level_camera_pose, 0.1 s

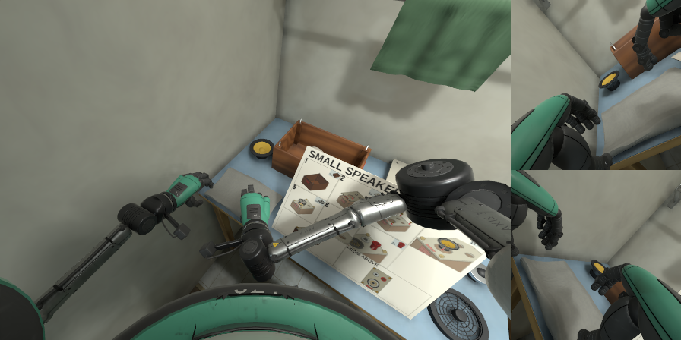R -23 523 266, -2 91 42, -5 -42 91, 60, tips 15 9 124, 24 84 125, 7 84 125, -10 40 66, -21 39 59. L -171 537 324, 19 91 36, -44 41 -80, 46, tips 15 -17 124, 21 -77 125, 4 -77 125, -12 -78 122, -28 -80 109. Base. Head 0 50. Camera 626, -1 79 62, 100 1 0
R494631316498591542495458591060t500500500i500500500m500500500r500500500l500500500 L457634331519591536456541420046t500500500i500500500m500500500r500500500l500500500 B500500500 E500500

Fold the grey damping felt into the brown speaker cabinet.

R493628319494593536484464592060 L456634329519591536456541420045r500501500l500500501
